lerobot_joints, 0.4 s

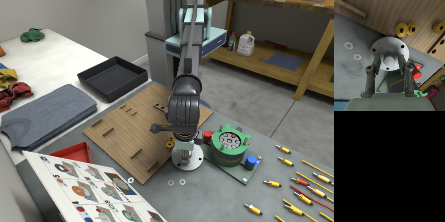R joints 55 93 205 205 1 -103 -85, 528 -677 43, -8 16 -98, -49 85 17, 45. Torso joints 546. Camera 762 -977 581, -53 51 -68, 73 68 -6
{"j1.pos": 55.1, "j2.pos": 93.3, "j3.pos": 204.5, "j4.pos": 204.5, "j5.pos": 1.4, "j6.pos": -103.3, "j7.pos": -84.7, "grip.pos": 47, "t1.pos": 546.5}

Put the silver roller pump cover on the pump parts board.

{"j1.pos": 55.1, "j2.pos": 93.3, "j3.pos": 204.5, "j4.pos": 204.5, "j5.pos": 1.4, "j6.pos": -103.3, "j7.pos": -84.7, "grip.pos": 21, "t1.pos": 546.5}
